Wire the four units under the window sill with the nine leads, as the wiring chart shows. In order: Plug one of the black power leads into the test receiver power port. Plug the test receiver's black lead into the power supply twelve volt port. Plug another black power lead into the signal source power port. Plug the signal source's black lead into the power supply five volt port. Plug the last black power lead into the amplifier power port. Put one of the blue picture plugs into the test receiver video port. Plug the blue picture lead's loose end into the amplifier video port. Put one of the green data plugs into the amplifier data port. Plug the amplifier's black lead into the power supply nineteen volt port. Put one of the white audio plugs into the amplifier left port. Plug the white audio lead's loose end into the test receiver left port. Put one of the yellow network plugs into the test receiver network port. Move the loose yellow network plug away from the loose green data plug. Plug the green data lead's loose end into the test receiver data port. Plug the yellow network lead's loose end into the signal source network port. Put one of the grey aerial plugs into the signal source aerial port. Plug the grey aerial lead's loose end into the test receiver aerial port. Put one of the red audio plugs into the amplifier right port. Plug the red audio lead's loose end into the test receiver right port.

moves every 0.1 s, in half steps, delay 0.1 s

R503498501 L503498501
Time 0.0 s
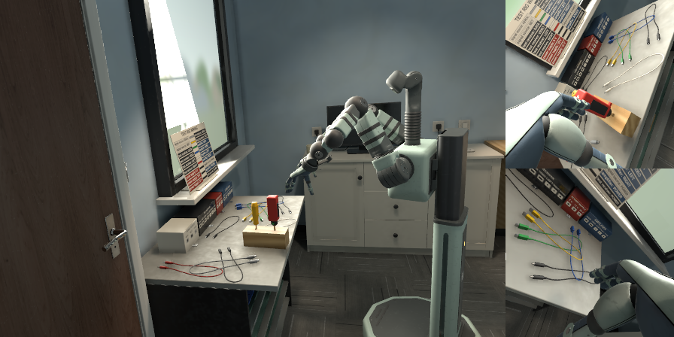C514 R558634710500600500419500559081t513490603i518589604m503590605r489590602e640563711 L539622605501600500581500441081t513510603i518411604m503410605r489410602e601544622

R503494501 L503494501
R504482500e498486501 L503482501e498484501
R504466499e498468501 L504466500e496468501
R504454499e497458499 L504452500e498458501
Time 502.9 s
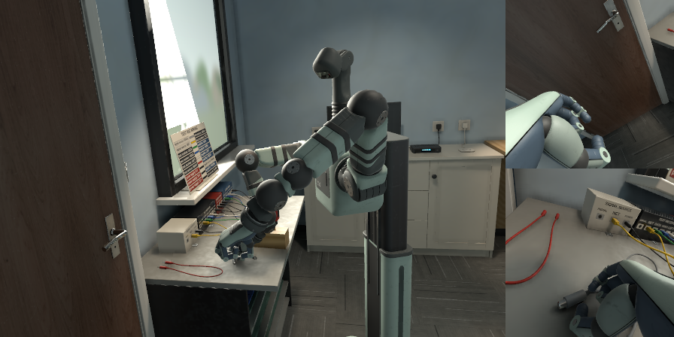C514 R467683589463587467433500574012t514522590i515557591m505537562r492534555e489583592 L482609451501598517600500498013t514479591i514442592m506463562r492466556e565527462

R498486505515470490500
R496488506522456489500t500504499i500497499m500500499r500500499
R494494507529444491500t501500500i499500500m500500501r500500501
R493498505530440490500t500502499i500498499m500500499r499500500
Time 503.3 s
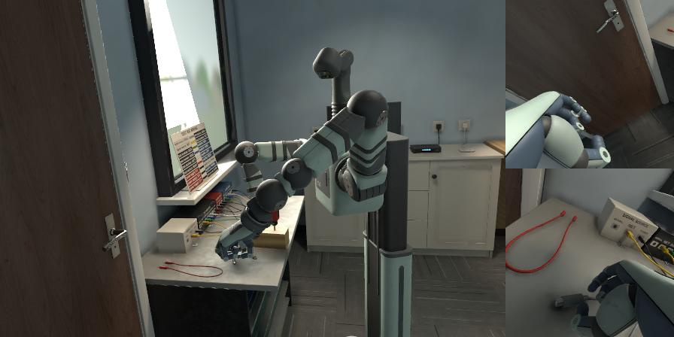C514 R466682590477593471416496554009t514524590i515555591m505537562r492534555e489575595 L482609451500599517600500498013t514479591i514442592m506463562r492466556e565527462

R493500503530440490500t500499501i500500501m500500501r500500501
R493498503530438490500t500501500i500499500
R494498502530440490500t500503499i500496499m500500499r500500498
R496500501527448491500t501500500i500500501m500500501r500499500
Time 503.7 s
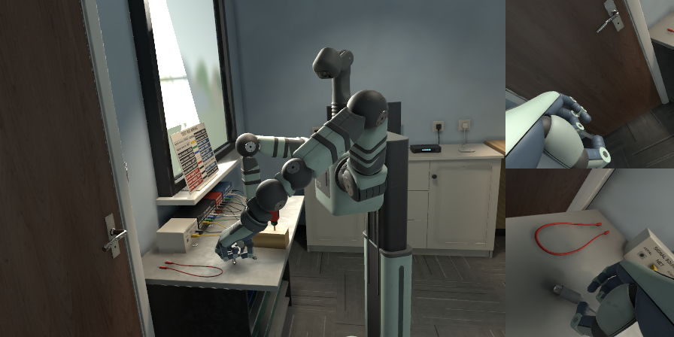C514 R465682591494599488401496510009t514524590i515555591m505537562r492534556e491567593 L482609451500599517600500498013t514479591i514442592m506463562r492466556e565527462

R499506503519460494500t500499500r500500501
R499512503510478498500i500502501m500500501r500500501
R501518502504492499500t500500501i500498500
R503514501t500504500i501494499
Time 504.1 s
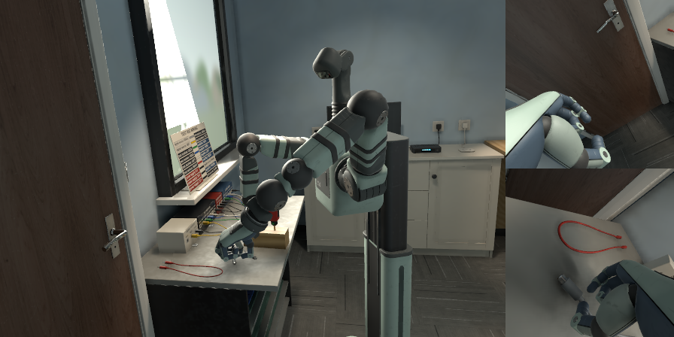C514 R464684591500600500401499485009t515524590i515555592m505536563r492534556e492567590 L482609451500598517600500498013t514479591i514442592m506463562r492466556e565527462

hold
Rt500504500i501495500
Ri500495500
Ri500495500
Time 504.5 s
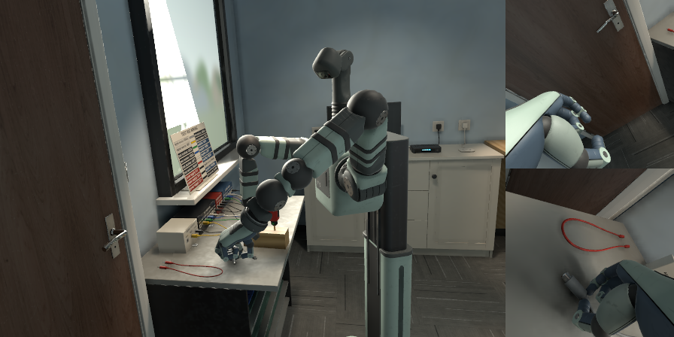C514 R464685591500600500401500485002t515528590i516548592m505537563r492534556e491568590 L482609451500599517600500498013t514479591i514442592m506463562r492466556e565527462

Rt500502500i500495500
Rt500504500i501498500
Rt500501499i500499499
Rt501504497i501497497m500500498r500500498
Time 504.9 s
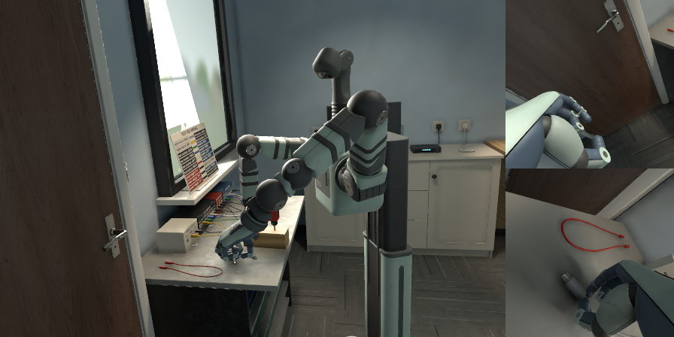C514 R464685591500600500401500485000t515530591i516545592m505536563r492534556e491568590 L482609451500599517600500498013t514479591i514442592m506463562r492466556e565527462

Ri501495497m500500497
Rt501505498r500500497
Rm500500497
Rt500505498i500495498m500500497r500500498
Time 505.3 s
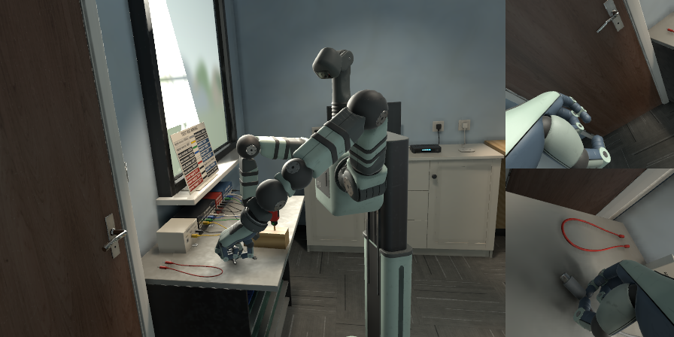C514 R464685591500600500401500485000t515530590i516544591m505537559r492534553e491568590 L482609451501599517600500498013t514479591i514442592m506463562r492466556e565527462

Rr500500498
Ri501494497m500500497r500500498
Rt500506498r500500498
Rm500500497r500500498
